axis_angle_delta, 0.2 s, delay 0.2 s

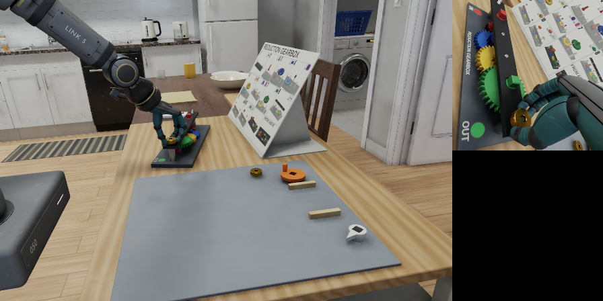R 421 248 75, 0 0 -100, 86 51 0, 20, tips 12 23 104, 20 57 105, 5 56 105. Base. Camera 437 -544 363, 15 91 -39, 98 -18 -4

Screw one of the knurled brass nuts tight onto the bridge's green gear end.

position: 0.0 0.1 0.0; rotation: -0.01 0.00 -1.00 31.0; gripper: 0.6; thumb: 0.3 1.8 -0.6; index: -0.1 -0.8 -0.2; middle: 0.0 -0.9 -0.3
base: 0.0 0.0 0.0
